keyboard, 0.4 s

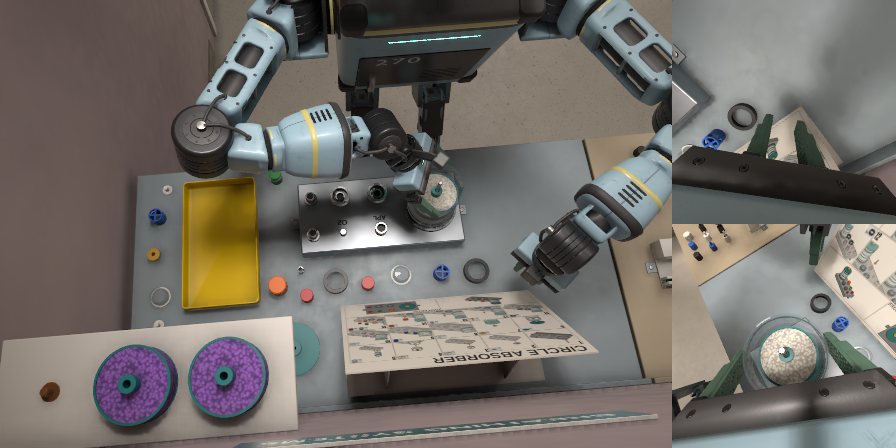R 189 969 390, 60 78 -17, -28 0 -96, 105. L 374 1042 224, 0 100 0, 70 0 -72, 31. Base. Camera 1133, -2 95 31, 100 2 0

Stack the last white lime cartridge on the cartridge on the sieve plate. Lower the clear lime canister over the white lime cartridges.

R> f3 x5
